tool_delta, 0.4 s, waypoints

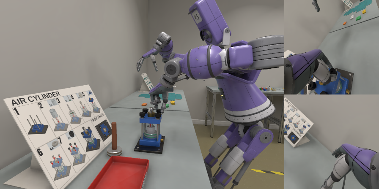R 36 11 1105, 0 100 0, -100 0 2, 96, tips 15 -12 123, 21 106 124, 4 106 125, -13 107 122. L 82 192 765, 0 100 0, 57 0 -82, 8, tips 17 -31 124, 15 -64 125, 7 -45 63, -11 -43 56. Base. Camera 350, 0 16 99, 100 0 0

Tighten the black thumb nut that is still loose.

R499500501 L501499499500500550492t498483494i503517494m500501501r500500500 B500500500
